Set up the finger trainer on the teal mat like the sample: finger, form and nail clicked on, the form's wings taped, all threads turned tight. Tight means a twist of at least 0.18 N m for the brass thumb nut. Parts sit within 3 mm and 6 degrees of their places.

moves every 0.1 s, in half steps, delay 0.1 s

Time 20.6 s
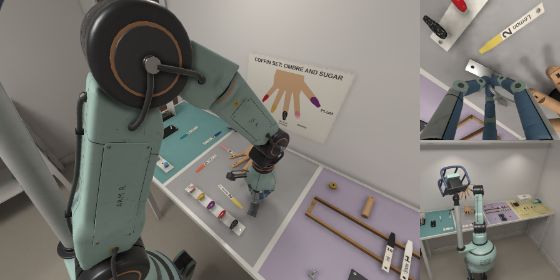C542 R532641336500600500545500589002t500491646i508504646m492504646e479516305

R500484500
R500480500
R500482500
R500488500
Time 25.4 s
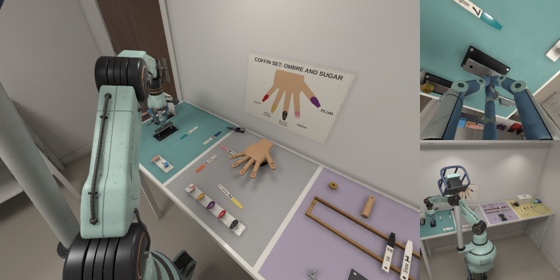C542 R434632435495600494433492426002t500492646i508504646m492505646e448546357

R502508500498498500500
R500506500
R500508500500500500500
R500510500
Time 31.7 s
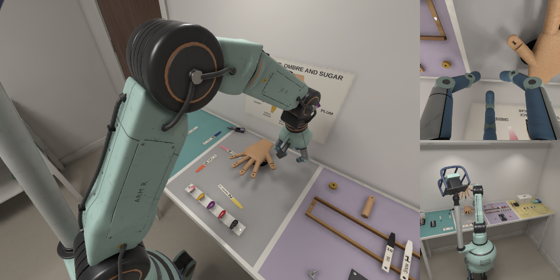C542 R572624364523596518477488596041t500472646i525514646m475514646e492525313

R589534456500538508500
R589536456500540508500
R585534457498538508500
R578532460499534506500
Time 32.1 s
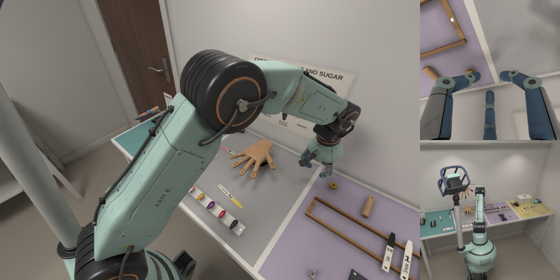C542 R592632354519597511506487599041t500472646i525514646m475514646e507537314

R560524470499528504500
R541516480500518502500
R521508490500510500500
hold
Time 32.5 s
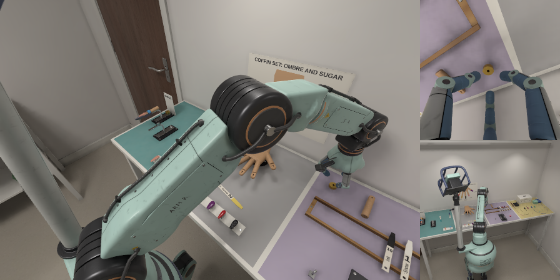C542 R601636349518598508521488597041t500472646i525514646m475514646e514544314

R500500500
hold
R500500500500498502500t500504500i497498500m504498500
R500506500496500507500
R502512500493500513500t500501500i499499500m501499500
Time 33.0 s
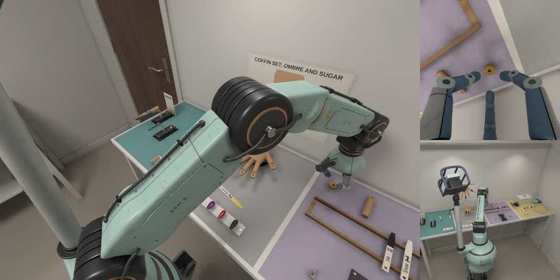C542 R602636349517598508522489597038t500474646i524514646m477514646e515546314

R502516502492500519500t500503499i495497498m505497498
R502518502491500521500t500500501i499499500m501499500
R500520500492500517500t500504499i495497498m506497498
R500522500495500511500t500508497i490495496m510494496
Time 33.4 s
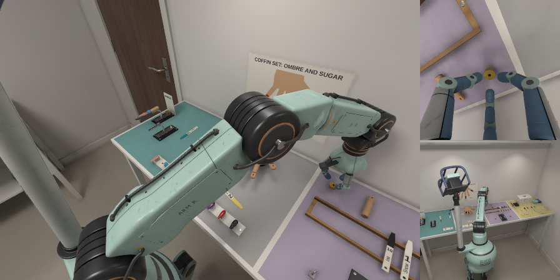C542 R601640349503600502523498597032t500476646i521512645m480512646e522557316

R500524500t500499500i501501501m498501501
R500524500
R500516500m493504503
Rt500498501
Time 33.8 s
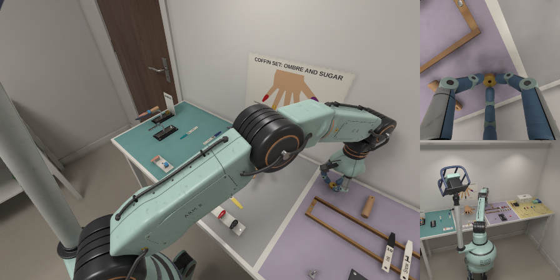C542 R601644349500600500523500597028t500477646i519511645m482511645e523560317

hold
hold
Rt500510500i491495500m506496500
Rt500502499i498499499m502499499
Rt500506498i492495497m509495497
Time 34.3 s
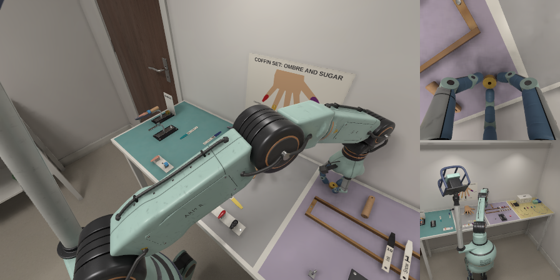C542 R601645349500600501523499597024t500481647i517510647m482510647e524560317

Rt500499500i500499500m504498500
Rt500498501i502501501m500500501
Rt500503499i496498498m503498498
Rt500508496i489495494m510494494
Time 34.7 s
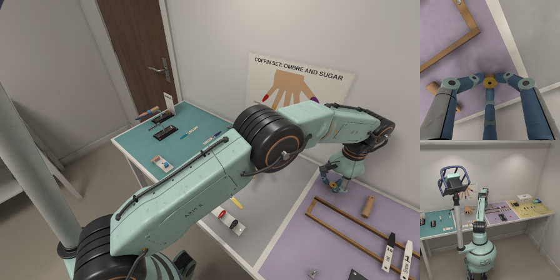C542 R601645349500600501523499597024t500479646i518510646m483510646e524560317

Rt500506497i492496496m507496496
Rt500506497i492496496m508496496
Rt500507498i491495497m508495496
Rt500507497i491495496
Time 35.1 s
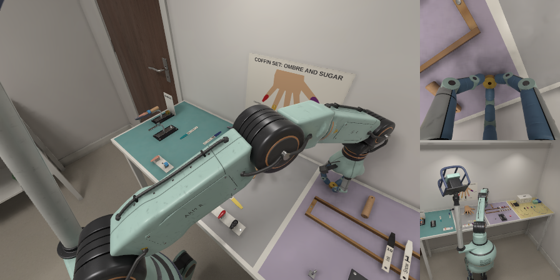C542 R601645349500600501523499597021t500481645i516509645m485509645e524560317

Rm509495495
Rt500507497i490494495
R496490501500498498500m510494495
R487474505501496496500t500508497
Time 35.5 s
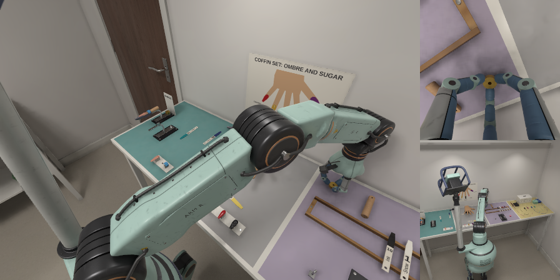C542 R601644349501600501522499598021t500481645i516509645m485509645e523559317

R468456518506494493500i489494494
R444446531509490486500m510494495
R426442539512486480500t500509496i488493494m511494495
R419442544513484478500t500510495i487493493m512493493
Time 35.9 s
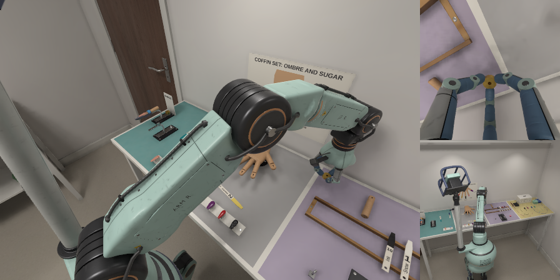C542 R593635354509599506516493598021t500481646i516509645m485509645e515547316

R416442545513482478500m513493493
R416448545510482482500
R416456547507484485500
R414464549505484489500
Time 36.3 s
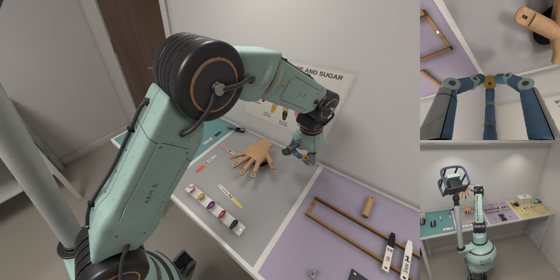C542 R572622366524595517500482598020t500481645i516509645m485509645e491525313

R411472550502482492500
R411480550501482496500
R409488554498482498500
R409496554496482501500
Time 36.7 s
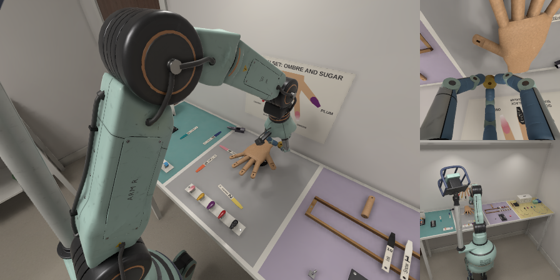C542 R555617376527594521487482598020t500481645i516509645m485509645e481519312

R406498557495480503500
R406500557495480503500
R407500553495480503500
R406500555495480505500
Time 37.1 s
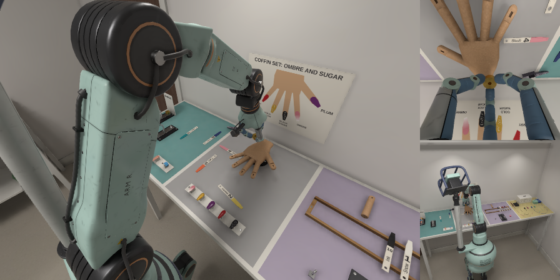C542 R534617388523595521473486595020t500481645i516509645m485509645e475517313

R406498555495480505500
R408500556497480503500
R406500555497480503500
R406500555497482503500
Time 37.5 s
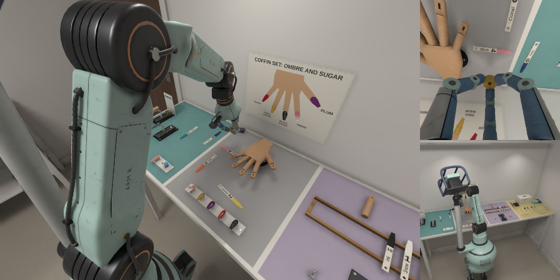C542 R513617400518596520459488591020t500481645i516509645m485509645e470517316

R406500555497480503500
R406500555497480505500
R406500555497480505500
R406500557499480504500
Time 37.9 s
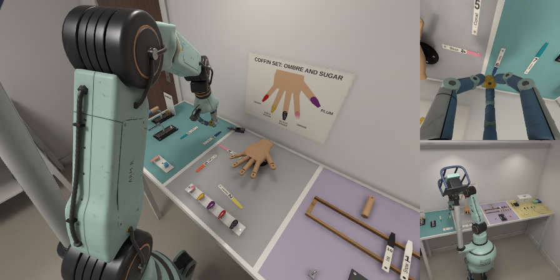C542 R489617414511597520445490583020t500481645i516509645m485509645e466520324

R406500555499480504500
R406500555499480504500
R406500555499480504500
R406500555499480504500
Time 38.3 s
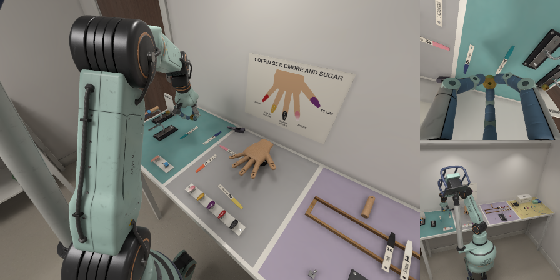C542 R468617427506598520433489574020t500481645i516509645m485509645e460524333

R408502556499480504500
R411506552497482503500
R420518548495484503500
R434534541491486502500
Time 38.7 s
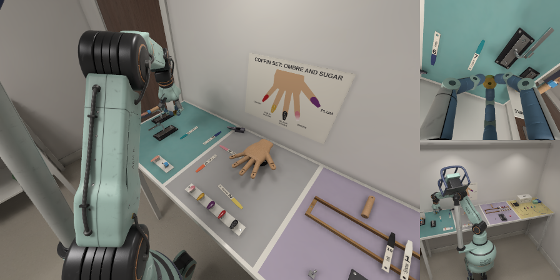C542 R451618437502598518425490565020t500481645i516509645m485509645e455530341

R452552531485490503500m512493494
R471568518481494502500
R485570511482496500500
R495558505485498501500
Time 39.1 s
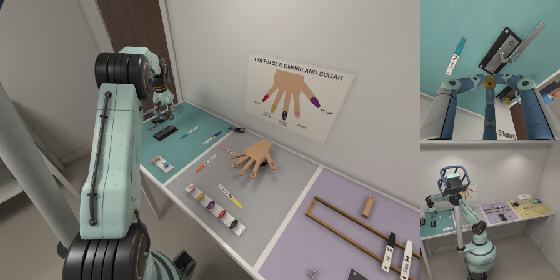C542 R441632442500600504420498561020t500482645i516509645m485509645e450546357

R500536502492500500500
R500516498
R500502500500500500500
hold
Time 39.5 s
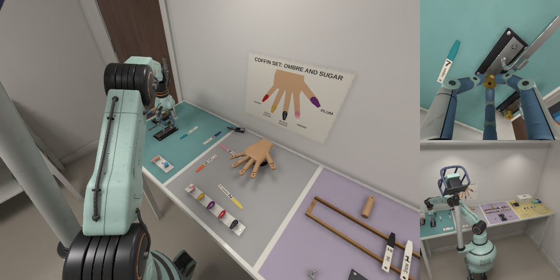C542 R441637442500600500420500561020t500482645i516509645m485509645e449550359

hold
R502504502498500502500
R501510504496502501500
R502512502
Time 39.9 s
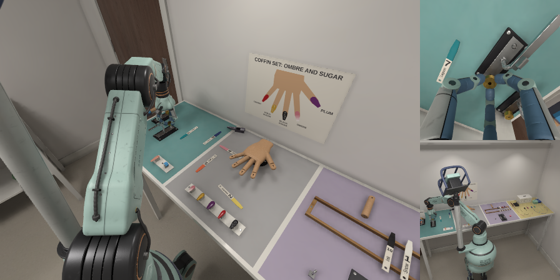C542 R441638443499600499421500561020t500482645i516509645m485509645e449552361

R500508502
R500512500
R500516500
R500512498
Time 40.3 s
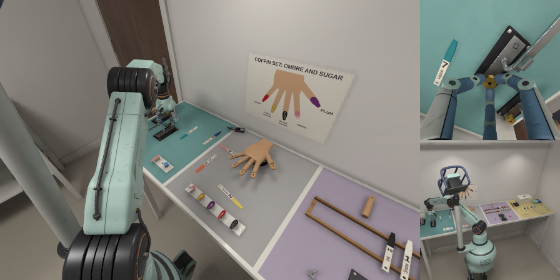C542 R441641443499600498421501561020t500482645i516509645m485509645e449553361

hold
hold
R500502500500534500500
R500502500500568500500
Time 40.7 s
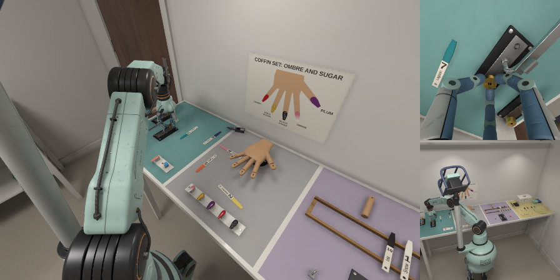C542 R441641443499600499428500569020t500482645i516509645m485509645e449553361

R500500500500580500500
R500500500500584500500
R500500500500584498500
R500500498502584498500
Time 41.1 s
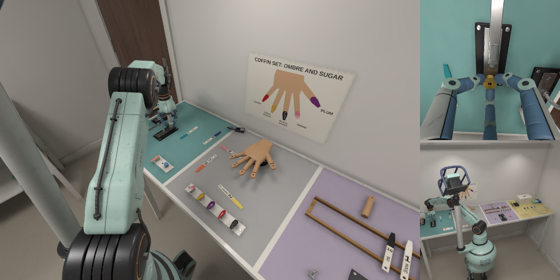C542 R441641443499600499481501598020t500482645i516509645m485509645e449553361

R500500498502582500500
R500500500500576500500
R500500500500548500500
hold
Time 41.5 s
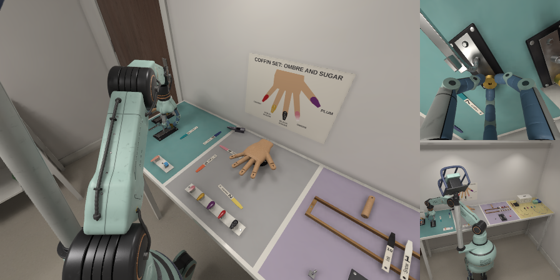C542 R441641443498600500533501595020t500482645i516509645m485509645e450552361

R500500500500502500500
Ri486493492m511491493
Rt500507497i489494494m509493495
Rt500502499i496498498m503498498
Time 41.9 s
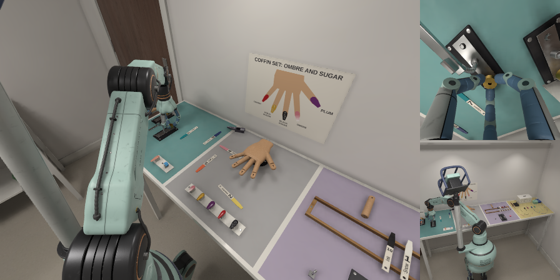C542 R441641443498600500534501594020t500482645i516509645m485509645e450552361

Rt500499500i501500500m499501500
Rt500497500i502501500m498502500
Rt500498500i502501500
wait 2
Rt500499500i501501500m498501500
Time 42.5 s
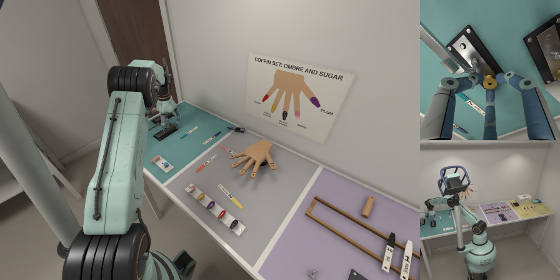C542 R441641443498600500533501594029t500478646i519511646m481512646e450552361

Rt500498501i502501501m497501501
Rt500498501
Rt500498501i502501501m498501501
R500500500500498500500t500493501i506504501m494503501
R502500502500492500500
R501500504500484500500
R503502507500480500500
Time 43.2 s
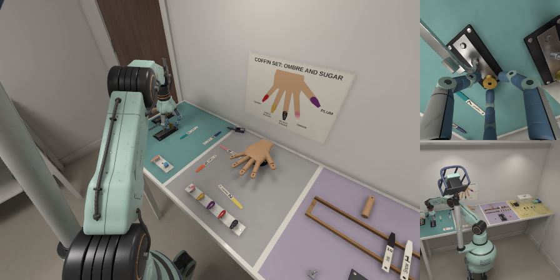C542 R441641443498600500531501595039t500472647i524514647m477514647e450552361

R503502507500480500500
R503500507500480500500
R503500507500480500500m499500500
R503500507500480498500
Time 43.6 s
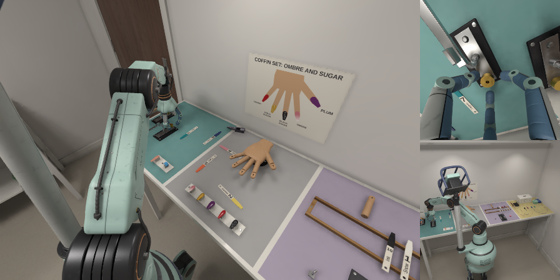C542 R442641445498600500514500599043t500470647i525515647m475515647e450554362

R503500507500480498500
R503500507500480500500
R503500507500480500500
R503500507500480500500
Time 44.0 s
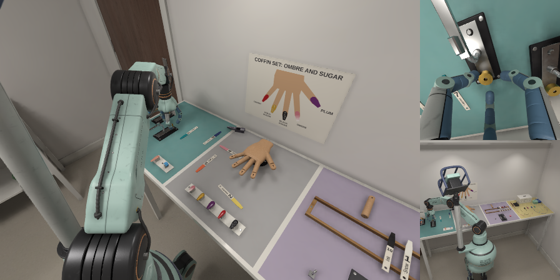C542 R442641446499600500499500600045t500469647i525515647m474515647e450556363

R503500507500480500500t500502499
R505500507500480500500
R502500509500480500500
R502500509500480500500t500503499
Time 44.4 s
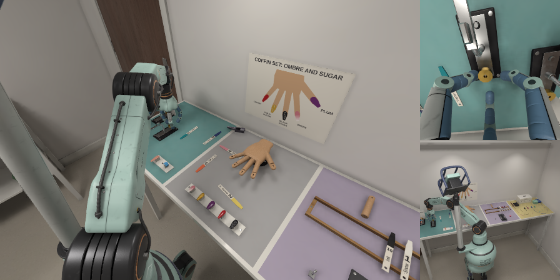C542 R443641448499600500483500599045t500469647i525515647m474515647e450558364

R503500507500480500500
R503502507500480498500
R503502507500480498500t500502499
R503500507500482500500t500501500
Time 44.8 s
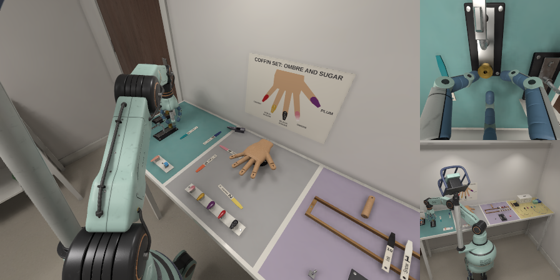C542 R444642449500600500468500595043t500471646i525515647m474515647e449560365

R503498507500484500500t500499501
R502500502500490500500
R500502500500496500500
hold
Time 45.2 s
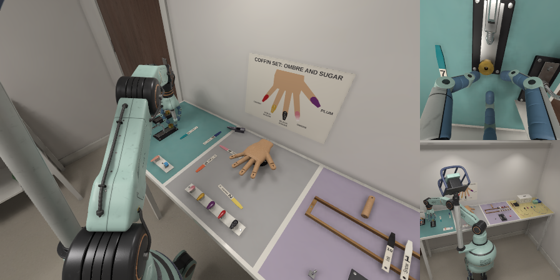C542 R444641450500600500459500591044t500471647i525515647m474515647e449560365

R500500500
R498500500
R488500499
R480500500
R476500487
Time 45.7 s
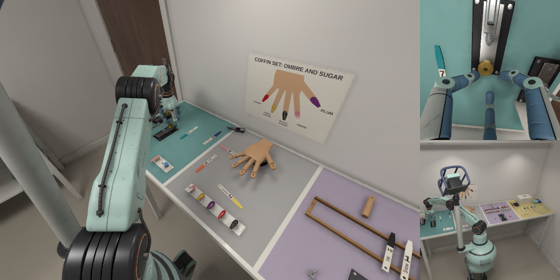C542 R443641450500600500459500591044t500470647i525515647m474515647e449560365

R473500476
R463498484t500503499
R458500495t500506498
R466500495t500508498
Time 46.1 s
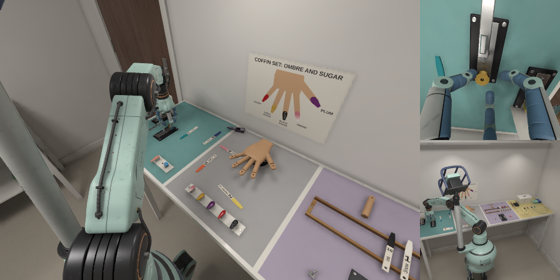C542 R437641447500600500458500591048t500464648i525515647m474515647e446557363

R487500485t500508498
R521498480t500503499
R549500490t500499500
R551500521
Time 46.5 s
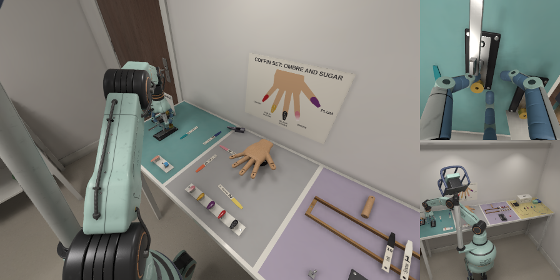C542 R436641444500600500459500591042t500472646i526515647m474515647e446553362

R533500546
R508502537
R485502511
R476498487
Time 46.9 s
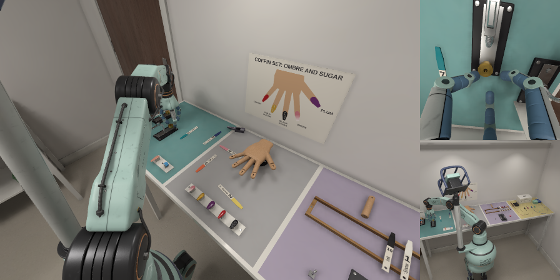C542 R443642450500600500459500591043t500471646i526515647m474515647e449561365

R473500474
R461500481
R456500495
R466500495t500507499
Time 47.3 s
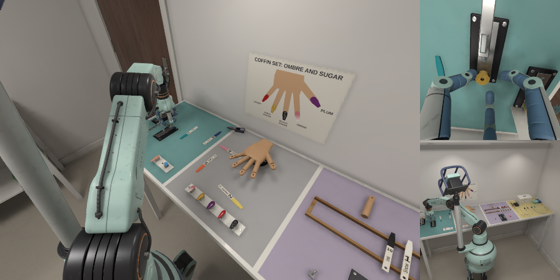C542 R438641447500600500458500591048t500464648i526515647m474515647e447557363

R487500485t500508499
R521500480t500503500
R548500488t500499500
R551500519
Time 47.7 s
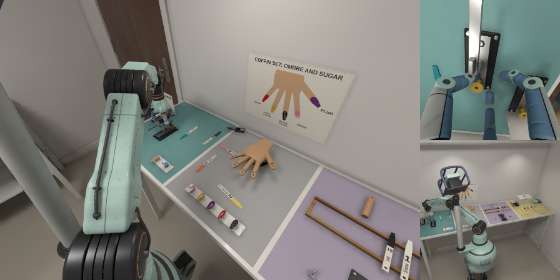C542 R436641444500600500459500591043t500472647i526515647m474515647e446553362

R535500546
R508502539
R483502511
R477498485
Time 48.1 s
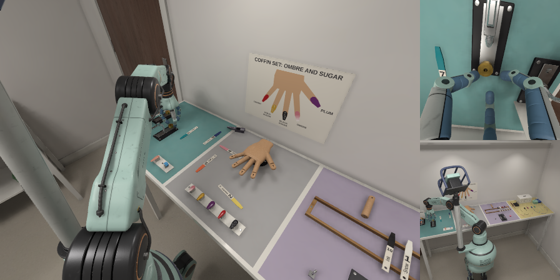C542 R443642450500600500459500591044t500470647i526515647m474515647e449561365

R473498474
R463500482t500504499
R458500495
R466500495t500508498
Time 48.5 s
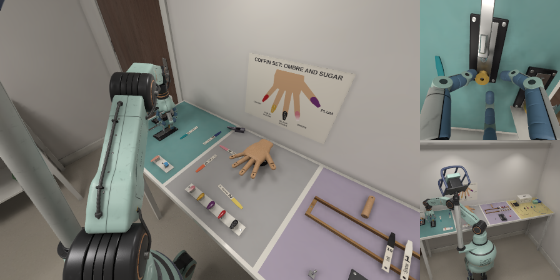C542 R438641447500600500458500591048t500464648i526515647m474515647e447557363

R485500484t500509498
R521500480t500504499
R548498488t500499501
R551500519
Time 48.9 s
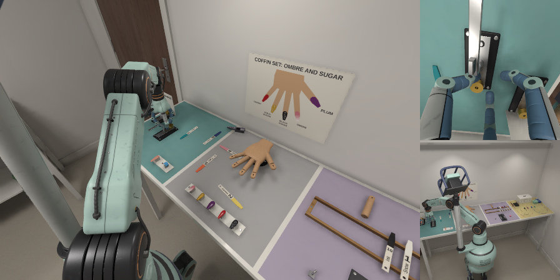C542 R436642444500600500459500591042t500473646i526515647m474515647e446553362

R535502546
R506502536t500499500
R485500511
R477498485
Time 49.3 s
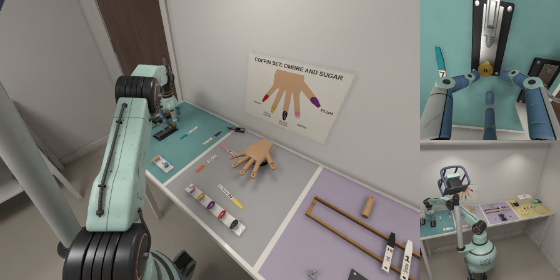C542 R443642450500600500459500591044t500470647i526515647m474515647e449561365

R473500474
R461500483t500503499
R458500497t500506499
R467500493t500508498
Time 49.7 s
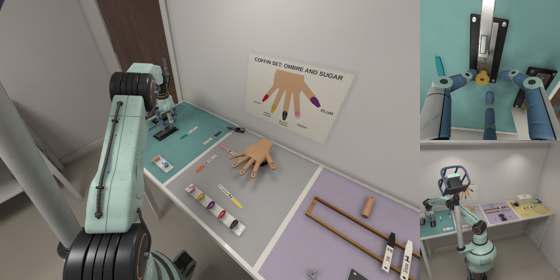C542 R438641447500600500458500591048t500464648i526515647m474515647e447557363

R485500483t500509498
R521500480t500503499
R549500490t500499500
R551500521
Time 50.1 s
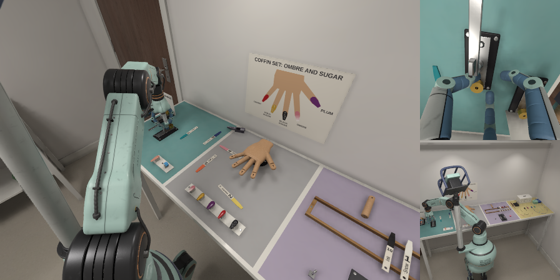C542 R436642444500600500459500591042t500472646i526515647m474515647e446553362

R533500546
R508502537
R485502511
R477498485
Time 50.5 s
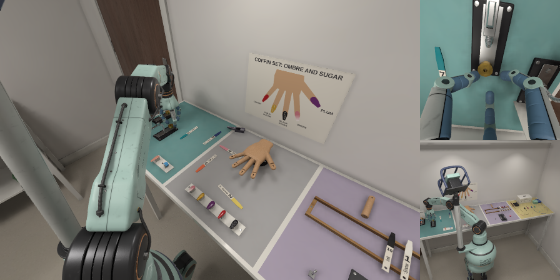C542 R443642450500600500459500591043t500471646i526515647m474515647e449561365

R473498474
R461500481
R458500495
R466500495t500507499
